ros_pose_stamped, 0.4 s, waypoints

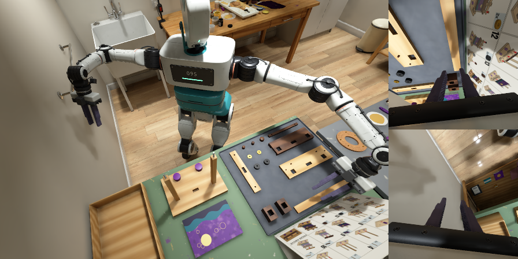R 396 -470 202, 34 0 -94, 0 100 0, 40. L 442 620 101, 33 -42 -85, 77 63 -1, 35. Base. Camera 794 247 906, -54 -23 -81, -28 96 -8
right_pose: {position: {x: 0.3962, y: -0.4705, z: 0.2017}, orientation: {x: 0.000, y: 0.985, z: 0.001, w: 0.174}}
right_gripper: {position: 0.0400}
left_pose: {position: {x: 0.4420, y: 0.6204, z: 0.1012}, orientation: {x: 0.410, y: 0.870, z: -0.123, w: 0.246}}
left_gripper: {position: 0.0352}
base: {forward: 0.0000, left: 0.0000, turn_left: 0.000}

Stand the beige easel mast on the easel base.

right_pose: {position: {x: 0.3960, y: -0.4706, z: 0.2014}, orientation: {x: 0.000, y: 0.985, z: 0.000, w: 0.173}}
left_pose: {position: {x: 0.4433, y: 0.6375, z: 0.0666}, orientation: {x: 0.410, y: 0.879, z: -0.106, w: 0.219}}
base: {forward: -0.0002, left: 0.0000, turn_left: 0.000}
